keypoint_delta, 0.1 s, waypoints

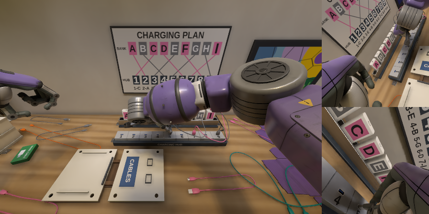R 41 366 388, 53 85 -4, 17 -5 98, 0, tips 14 35 126, 16 52 126, 6 45 62, -10 43 55. L -341 189 262, 0 100 0, -61 0 -79, 15, tips 17 -26 107, 17 -68 108, 6 -43 74, -10 -40 66. Base. Head 0 33. Camera 442, 0 54 84, 100 0 0

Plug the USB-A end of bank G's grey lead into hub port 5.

R500502499501500502501500502t503515495i502488496m500500500r500500500 L500500500503500504498500497i501500500m500500499r500500500 B500501500 E499500
